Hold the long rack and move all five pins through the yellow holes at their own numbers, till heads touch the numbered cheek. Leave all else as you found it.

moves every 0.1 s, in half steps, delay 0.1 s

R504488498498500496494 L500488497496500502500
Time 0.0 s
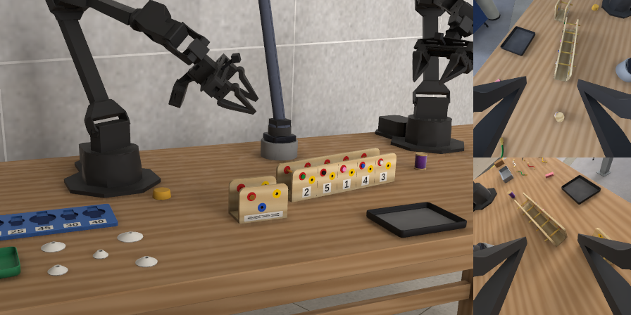C515 R508552537577564508488527404066 L609547583448576461438498578066

R508486499491492496500 L495498496497500500500
R520482500481480495500 L488516496501502498500
R532478501465462493500 L481540495505504496500
R545472504449446491500 L471564495509506492500
R554472506436432489500 L464582498510508487500
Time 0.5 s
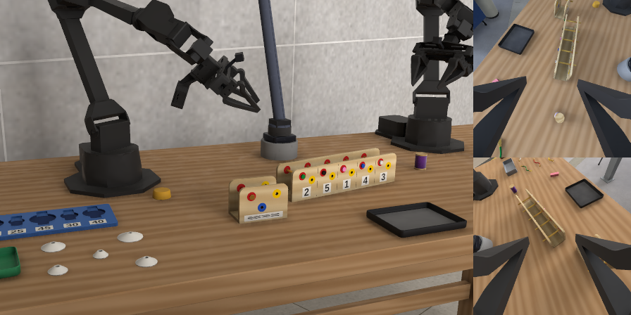C515 R510551537576564510500516401060 L608550583448577463439497579066

R558474506428426488500 L458600503509510484500
R562474507425420486500 L457608510509512482500
R564476508424418485500 L458610516507514480500
R564478511425418483500 L464600518506514482500
R564480511426418481500 L467590517505512484500
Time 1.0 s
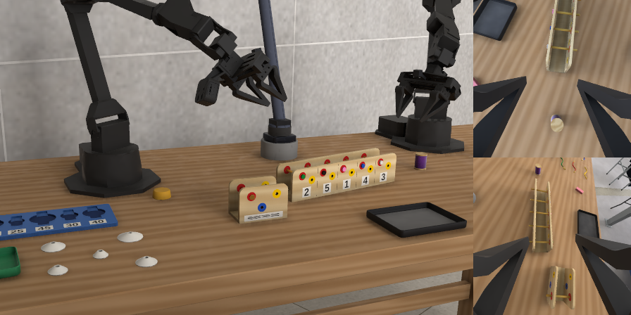C515 R520550539573566518550467420060 L601571584455585472444498583066

R563482513429418478500 L473578509503510490500
R562482514427416477500 L476564502
R562484517428416476500 L482550494
R563484520429416474500 L484536491
R563486520431416472500 L488524493
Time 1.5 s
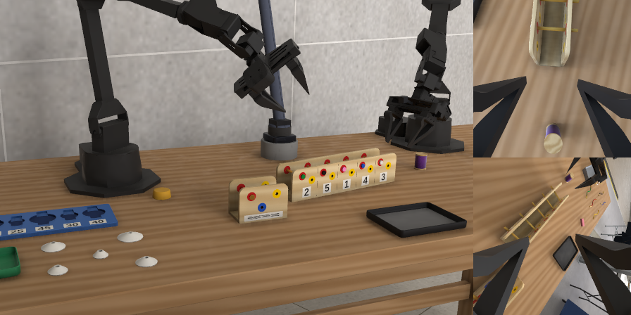C515 R531550541568569525573434484060 L596585586459588476449499586066

R564488521432416471500
R561490522435416470500
R559492525437418470500 L494498498
R552490524445428473500
R543488520455442476500
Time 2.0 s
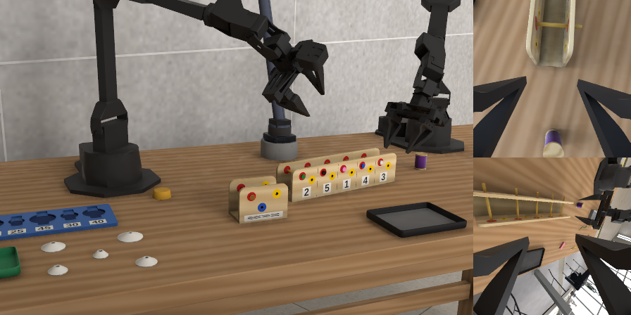C515 R541552545563570532549431554060 L596588585459588476448499586066

R532484514469460481500 L494496498497500500500
R521482509
hold
hold
L496494499
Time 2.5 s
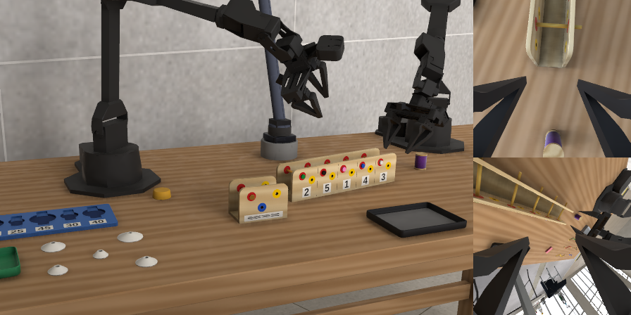C515 R545553547561571535531439573060 L595588585460588476448500586066

R512480504493492492500 L490494490
R515480507490486490500 L483494482499502502500
R521482509484478488500 L476498472499502504500
R523482513479472484500 L469500464499502504500
R528484513475468483500 L463508462
R529486517473464482500 L459514464
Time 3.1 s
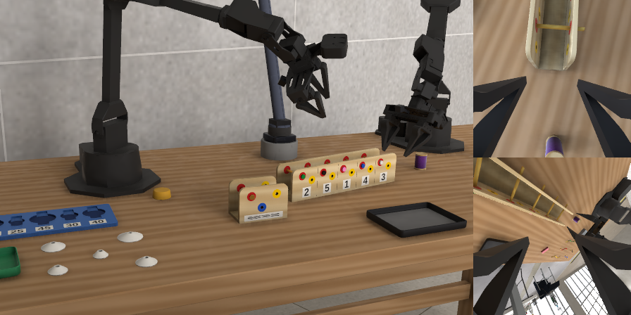C515 R547553547560572536522443579060 L594589583459589478448498586066

R531486519473464482500 L459516469
R531488519473462479500 L462512474
R529488517473462479500 L468506476
R529488517473462479500 L474500478495500504474
R529488517475462481500 L482496481
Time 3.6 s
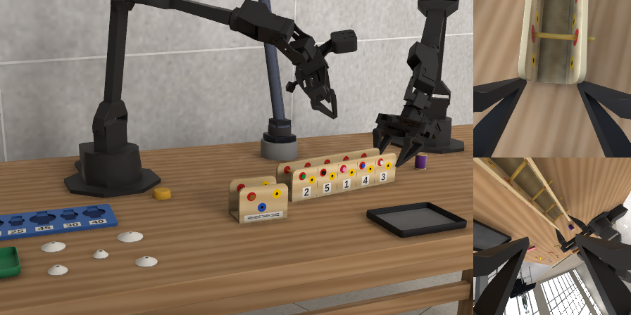C515 R551554550558573537495457590060 L588595579459589479449497586066

R528488519475462481500
R525488519475462481500
R524488518477466480500 L490490490
R523486515481472483500
R520484513485478486500
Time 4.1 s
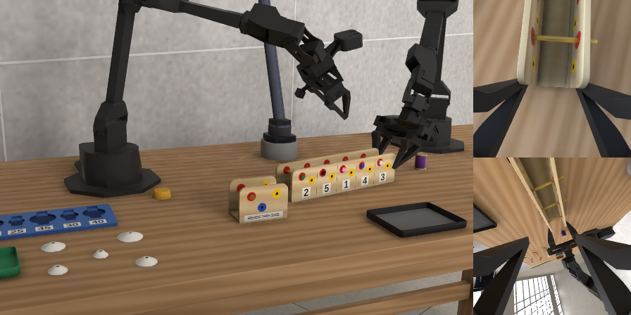C515 R555556553555574540469474591060 L587595578458588478448497586060

R518482509
R512480507494492491500
hold
hold
R511478506494492491500 L490476490496502499500
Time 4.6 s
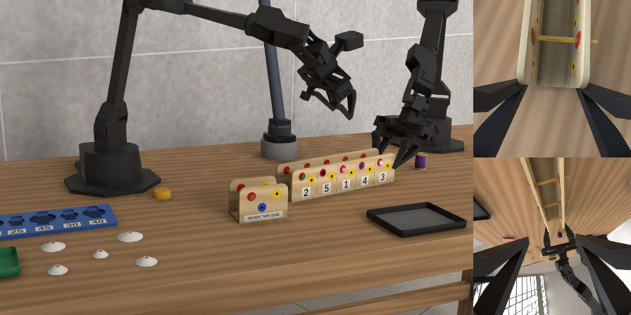C515 R556557554554574540459481589060 L587595578458588478448497586060

R514480508490488490500 L492464491496504499500
R520482513485480486500 L493464502496508499500
R522486517482472484500 L493468512496512499500
R527488521479466481500 L491472518494514501500
R527488521477462480500 L489478524493518502500
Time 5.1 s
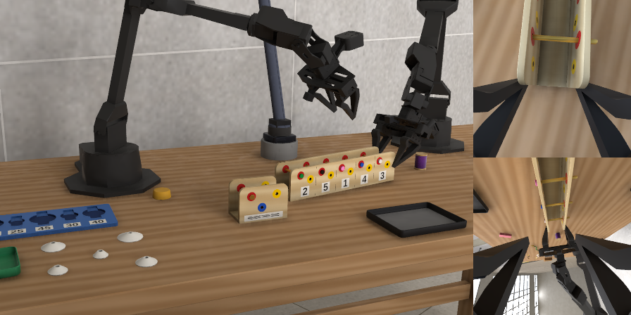C515 R558558555553574541449490585060 L587594579460589481451496587060

R529490522476462479500 L488480529495522504500
R527490523477460477500 L487482533495524504500
R526492525477460477500 L487482533495524504500
R525492524477460477500 L489482534495524504500
R526490522477462477500 L486482535495524504500
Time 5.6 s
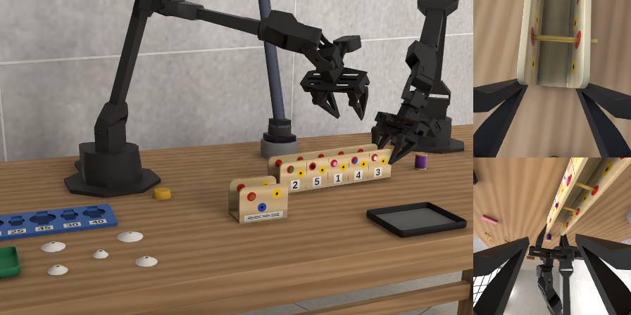C515 R561560558550575543430507571060 L587594584457589485461497592060

R526490522477462477500 L486482535495524504500
R526490525477462477500 L486482535495524504500
R526490525478460476500 L487482530495524504500
R526492525480460477500 L491484526495520504500
R526490525480460477500 L493488520496516505500
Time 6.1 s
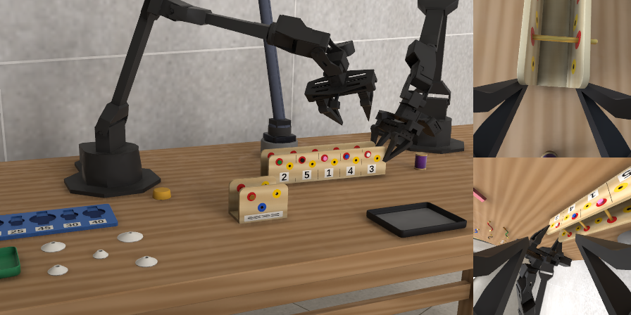C515 R565563561548576544416525548060 L586594591455589491474497597060

R526490525480460477500 L496498515495512506500
R525490527478460476500 L497506510497508508500
R525492527478460476500 L499506504
R525494527480460477500 L500502497
R523494525480460477500 L498498496499500502500
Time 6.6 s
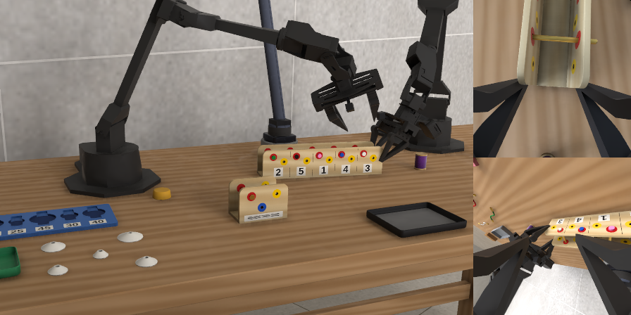C515 R568566565545577546411541519060 L586595594452587494483497598060

R522494527480462477500 L495494494497500500500
R527500528483464477500 L495492494
R531510529486470479500
R537532523491480483500
R543550520
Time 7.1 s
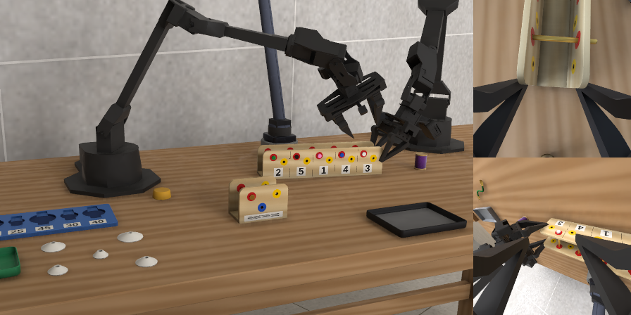C515 R572570569542578547415551491060 L586595594451587494482497598060

R544560518
R539562517
R527558521501498496500
R513550522
R507518528
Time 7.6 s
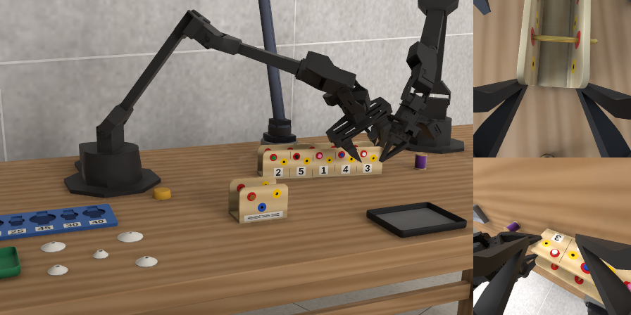C515 R577586572541578547416553486060 L586595594451587494482497598060

R503490532500500493500
R502474534500500493500
R501466531
hold
hold
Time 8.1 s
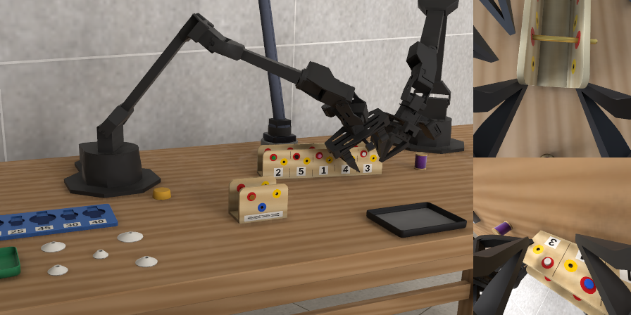C515 R577592576541578548416553486060 L586595594452587494482497598060

hold
hold
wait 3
R508444516504502491468
R506436525507502490500
R506432532510502490500
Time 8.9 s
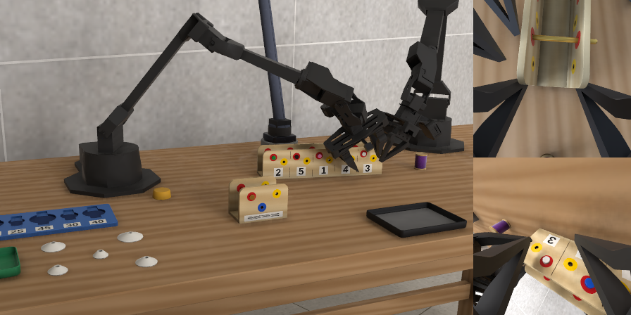C515 R577591577541577548416553487049 L586595594452587494482497598060

R505434536510502490500
R505440534
R504446528506502492469
hold
hold
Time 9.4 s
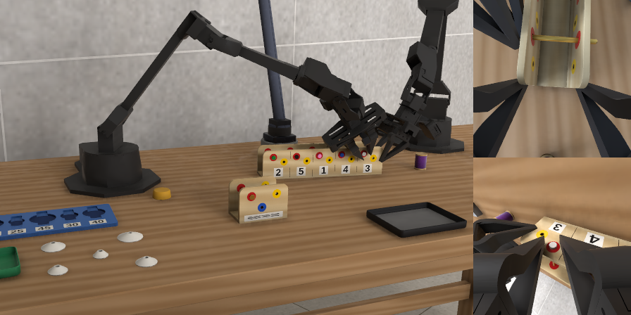C515 R577588582542575551416554490015 L586595594452587494482497598060

R506452509502500491500
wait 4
R510462500
R513470492500502493500
R515472487
R516472482
R518472473
R520472467
R521472459
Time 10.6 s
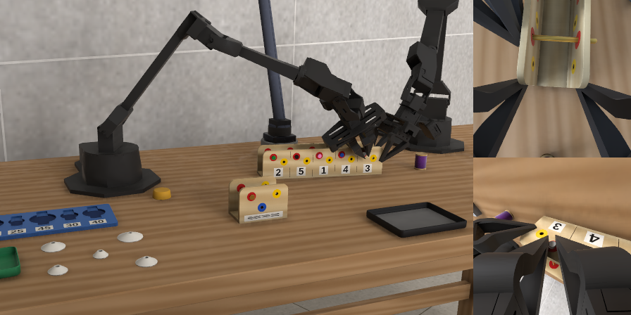C515 R577589581541575552416553490009 L586595594452587494482497598060

R522472451
R523470440
R525470424498504489500
R527470412
R526470409 L495492494496502502500
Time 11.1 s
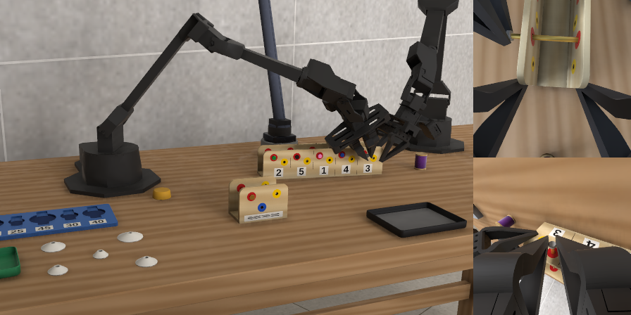C515 R578588575542575552416554489009 L586595594452587494482497598060

R523472420
R523476430
R530482440
R540490450
R549498469499498494500
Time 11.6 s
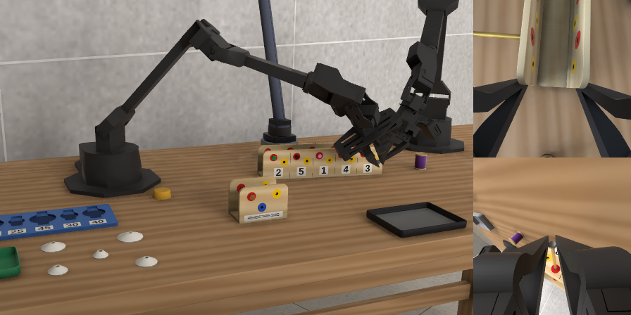C515 R581588562543574551417555491009 L586595594452587494482497598060

R553502493499498494500
R548498506
R539488515
R525466524499498492500
R514448528
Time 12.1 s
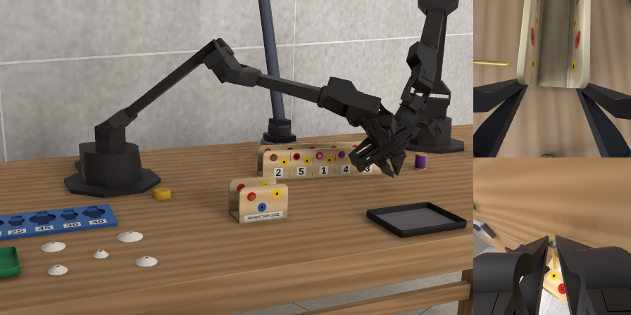C515 R588593558543574551417555490009 L586595594451587494482497598060

R509444522
hold
hold
R508444506498500489500
hold
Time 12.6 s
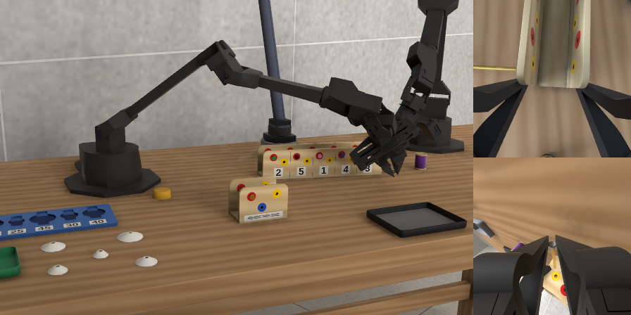C515 R589593561542575552417554489009 L586595594451587494482497598060

hold
hold
R506438509
R502432514
R499428517501498488500
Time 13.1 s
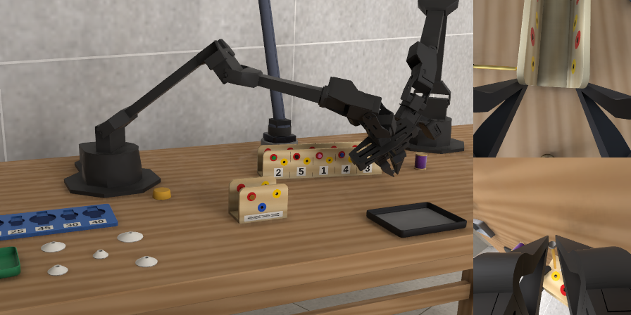C515 R588593561542575551416554490009 L586595594451587494482497598060

R498430519
R499434517
R501440516
R505442514
hold
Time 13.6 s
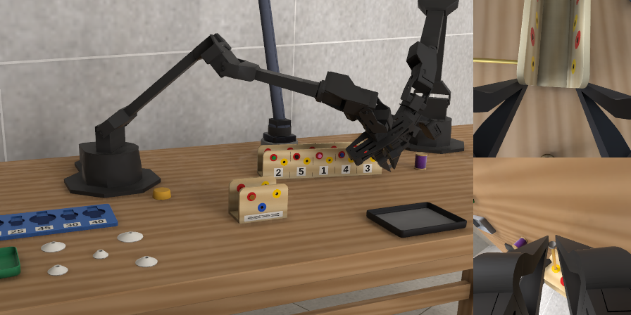C515 R587590563542574552417554490009 L586595594451587494482497598060

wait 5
R508446509
R507448510
hold
R508448513
R509448514
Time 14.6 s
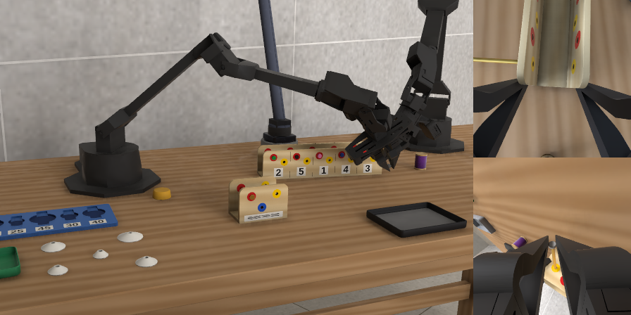C515 R587590563542574552417554490009 L586595594451587494482497598060

hold
R509448514
R509450514500500490500
R506450515
R507450518
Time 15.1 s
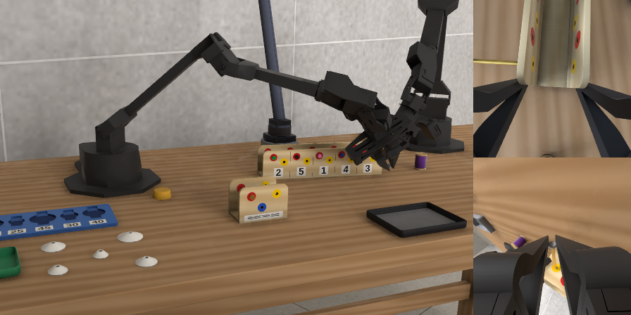C515 R587591564542574552417555490009 L586595594451587494482497598060

R505448519
R506446522
R504446528
R503448535
hold
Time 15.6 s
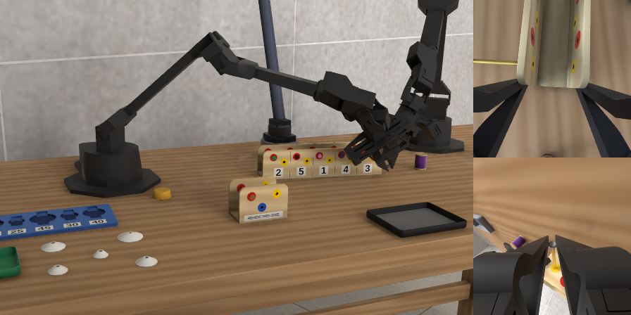C515 R586591566543574552417555491009 L586595594451587494482497598060

hold
R507446510
hold
R508446506
R506446512
R505446519500502490500
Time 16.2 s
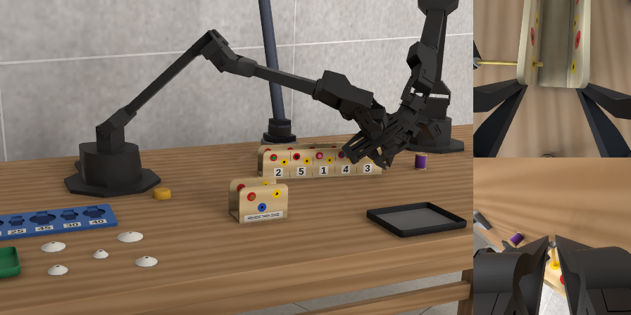C515 R586591569542574552417555490009 L586595594451587494482497598060

R503446530
R501448536502502491500
R500448540502502491500
R499450537
R501448531
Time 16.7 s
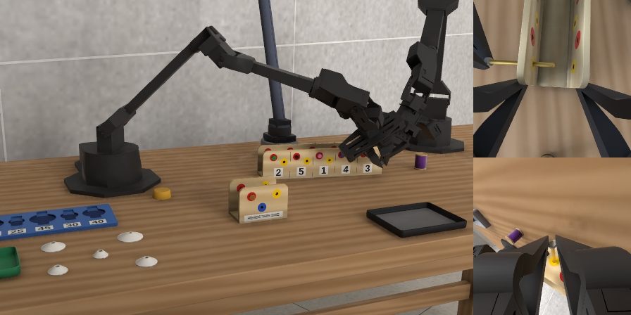C515 R585591573543574552417554491009 L586595594451587494482497598060

R502450524
hold
R506450512
hold
hold
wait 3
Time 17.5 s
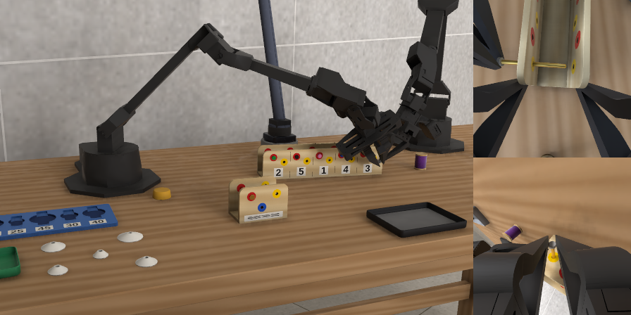C515 R584591576543574552417555492009 L586595594451587494482497598060

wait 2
R507448510
R508448513
R508448516
R507448518
R507448518
hold
R506448515
